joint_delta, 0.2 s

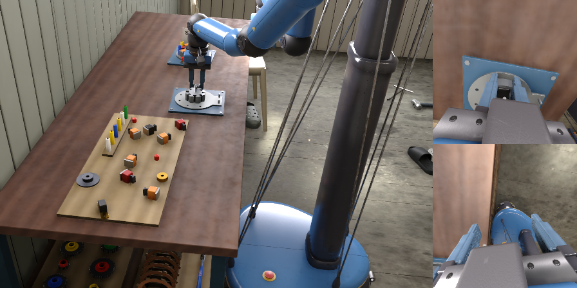R joints 71 -7 121 0 -114 0, 179 -494 107, 0 0 -100, -94 -33 0, 94. L joints -54 33 53 0 -86 -34, 404 -223 39, 0 0 -100, -100 -4 0, 27. Torso joints 718. Base. Camera 247 1275 783, 4 -83 -55, -100 -8 5

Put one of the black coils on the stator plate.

L501503490503504500515 B500500500
